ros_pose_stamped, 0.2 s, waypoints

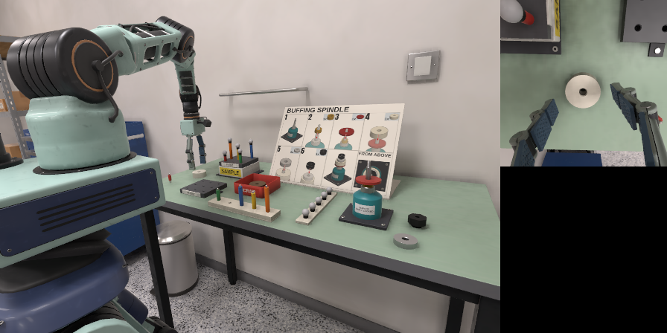R 553 408 63, 0 1 -100, -92 -39 -1, 82. Base. Camera -117 -495 328, 72 65 -26, 65 -75 -7
pose: {position: {x: 0.5530, y: 0.4076, z: 0.0632}, orientation: {x: -0.833, y: 0.553, z: 0.000, w: 0.004}}
gripper: {position: 0.0824}
base: {forward: 0.0000, left: 0.0000, turn_left: 0.000}

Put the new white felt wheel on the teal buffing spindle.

pose: {position: {x: 0.5537, y: 0.4070, z: 0.0542}, orientation: {x: -0.833, y: 0.553, z: 0.000, w: 0.004}}
base: {forward: -0.0001, left: -0.0002, turn_left: 0.000}
